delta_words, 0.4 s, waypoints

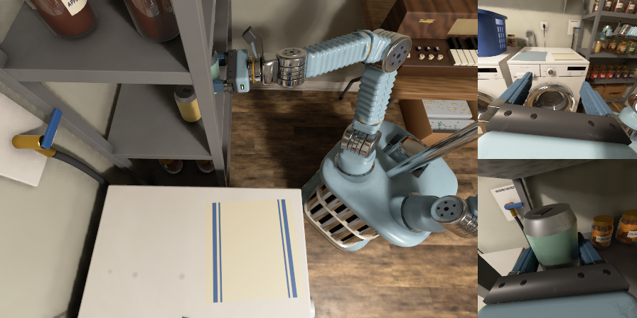R -93 459 413, -99 12 2, 2 1 100, 68. L 620 536 -157, -99 7 15, 16 13 98, 94. Camera 645, 1 93 37, 100 -1 0

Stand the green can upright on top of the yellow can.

R left 55 down 1 tipaway 0 close 2 L right 1 tipaway 0
